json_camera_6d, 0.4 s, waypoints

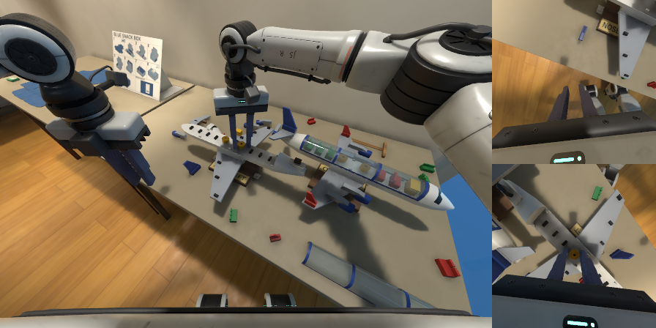R -13 -64 512, 0 66 75, -99 11 -10, 31. L -246 36 389, 0 66 75, 100 1 -1, 25. Base. Head 0 49. Camera 475, 0 -66 -75
{"right": {"position": [-0.013, -0.064, 0.512], "rotation": [0.150, 0.744, -0.651, -0.989, 0.111, -0.101], "gripper": 0.031}, "left": {"position": [-0.246, 0.036, 0.389], "rotation": [0.015, -0.751, 0.660, 1.000, 0.009, -0.013], "gripper": 0.025}, "base": [0.000, 0.000, 0.000], "head": [-0.001, 0.851]}

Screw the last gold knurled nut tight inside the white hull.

{"right": {"position": [-0.013, -0.064, 0.511], "rotation": [0.519, 0.643, -0.563, -0.855, 0.388, -0.345], "gripper": 0.012}, "left": {"position": [-0.245, 0.036, 0.389], "rotation": [0.016, -0.752, 0.659, 1.000, 0.009, -0.014], "gripper": 0.025}, "base": [0.000, 0.000, 0.000], "head": [-0.002, 0.851]}
